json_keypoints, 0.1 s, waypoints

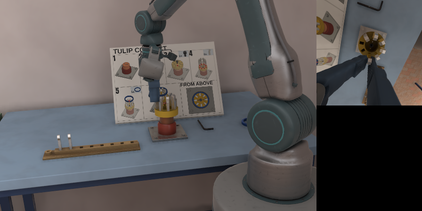R 426 247 135, -1 -1 -100, -100 3 1, 7. Camera -712 408 491, 94 -14 -32, -16 -99 -4
{"arm": {"points": [427.8, 248.3, 255.2, 439.8, 246.8, 135.1, 413.2, 247.7, 135.3]}}

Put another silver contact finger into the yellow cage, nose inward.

{"arm": {"points": [427.8, 248.7, 243.2, 436.3, 247.1, 123.1, 416.3, 247.8, 123.3]}}
